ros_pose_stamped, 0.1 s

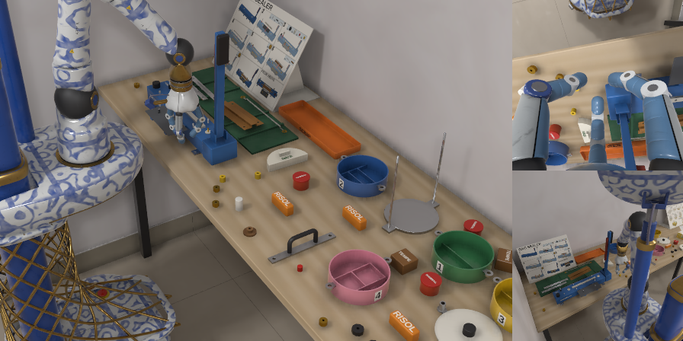R 316 -97 146, -1 1 -100, 64 76 0, 31, tips 0 -24 146, 20 12 146, -21 12 146. Base. Camera -403 -1683 1245, 42 70 -58, 86 -52 0
pose: {position: {x: 0.3156, y: -0.0969, z: 0.1459}, orientation: {x: -0.343, y: -0.939, z: -0.002, w: 0.009}}
gripper: {position: 0.0313}
thumb: {thumb_x: 0.0000, thumb_y: -0.0236, thumb_z: 0.1463}
index: {index_x: 0.0203, index_y: 0.0120, index_z: 0.1465}
middle: {middle_x: -0.0205, middle_y: 0.0120, middle_z: 0.1461}
base: {forward: 0.0000, left: 0.0000, turn_left: 0.000}

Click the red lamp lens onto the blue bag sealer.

pose: {position: {x: 0.3075, y: -0.1334, z: 0.1458}, orientation: {x: -0.343, y: -0.939, z: 0.005, w: 0.008}}
gripper: {position: 0.0312}
thumb: {thumb_x: 0.0000, thumb_y: -0.0232, thumb_z: 0.1463}
middle: {middle_x: -0.0198, middle_y: 0.0116, middle_z: 0.1462}
